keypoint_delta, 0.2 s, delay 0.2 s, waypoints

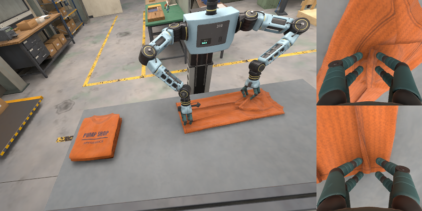R 85 798 610, 2 97 -26, 11 -26 -96, 28, tips 19 -23 131, 19 22 131, -19 22 131, -19 -22 131. L 552 791 787, 1 98 -17, 65 -14 -75, 29, tips 18 23 131, 19 -22 131, -19 -22 131, -19 22 131. Base. Camera 1635, -10 71 70, 99 13 0

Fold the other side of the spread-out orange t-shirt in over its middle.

R499499504499504517502498491t500493500i500507500m500507500r500492500 L496498504508499491492502510t500507500i500493500m500493500r500508500 B500500500
